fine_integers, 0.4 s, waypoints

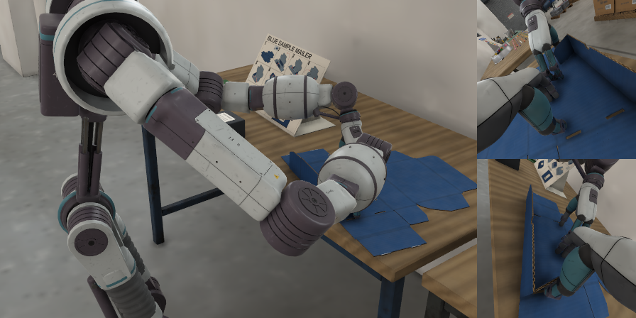R 664 -88 825, 1 0 -100, 46 89 0, 85, tips 21 5 153, 30 110 155, 6 111 155. L 726 58 823, 0 0 -100, -2 100 0, 60, tips 22 -18 153, 30 -98 154, 6 -98 154. Base. Camera -107 -1374 1741, 27 84 -47, 95 -31 -2
66398,-8794,82549,7479,30417,11,8479,2108,529,15304,2993,11034,15498,613,11063,15464,72591,5773,82288,-381,31367,-24,6005,2151,-1785,15313,2983,-9818,15441,598,-9841,15434,0,0,0

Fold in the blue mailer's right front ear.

62213,-4250,82349,4122,31103,-24,8384,2110,580,15357,2997,11111,15499,611,11005,15419,72378,5910,80263,-132,31337,-3,6158,2074,-1869,15394,2994,-10213,15542,596,-9879,15445,1,4,0
